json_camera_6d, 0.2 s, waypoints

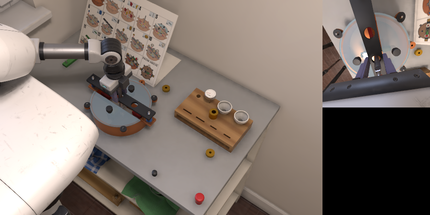R -148 -46 1320, 3 57 82, 60 -67 44, 37. Base. Camera 1949, 1 -61 -80
{"arm": {"position": [-0.148, -0.046, 1.320], "rotation": [-0.796, -0.486, 0.359, 0.604, -0.666, 0.438], "gripper": 0.037}, "base": [0.000, 0.000, 0.000]}

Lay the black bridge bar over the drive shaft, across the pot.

{"arm": {"position": [-0.147, -0.046, 1.321], "rotation": [-0.797, -0.487, 0.358, 0.603, -0.665, 0.441], "gripper": 0.000}, "base": [0.000, 0.000, 0.000]}
